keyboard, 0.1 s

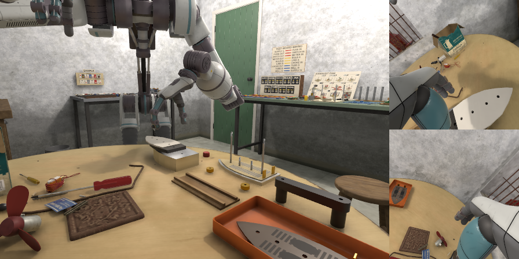R -310 -132 563, 0 100 0, 25 0 -97, 119, tips 21 -14 152, 30 130 154, 6 130 155. L -92 148 839, 0 100 0, 76 0 65, 106, tips 21 5 153, 30 -122 155, 6 -121 154. Base. Camera 291, 0 21 98, 100 0 0

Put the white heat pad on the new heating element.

L> a10 f3 w6
